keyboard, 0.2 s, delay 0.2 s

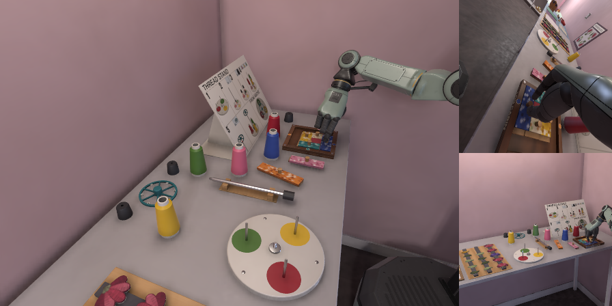R 347 489 847, -8 99 7, -55 2 -84, 10, tips 19 35 149, 21 74 151, 8 53 82, -14 50 73. Base. Camera 1363, -2 55 84, 100 3 0

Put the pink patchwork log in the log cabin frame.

> a23 r9 s26 k1 e11 l1 z10 thumb 0 1 0 middle 0 0 2
